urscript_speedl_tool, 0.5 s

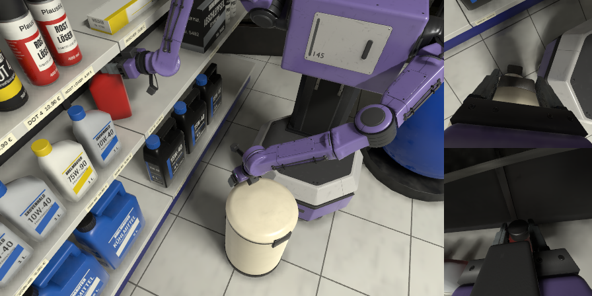R -350 559 806, -93 23 29, 30 2 95, 42. L 76 932 634, -18 93 32, 88 0 48, 76. Camera 1292, 0 77 64, 100 -1 0

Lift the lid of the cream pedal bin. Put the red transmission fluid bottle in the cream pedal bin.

speedl(in_tool([0.022, -0.001, -0.018, 0.00, 0.00, 0.00]), a=5) # right
rq_move(174) # right
speedl(in_tool([0.021, 0.001, -0.061, 0.01, -0.01, 0.00]), a=5) # left
rq_move(77) # left
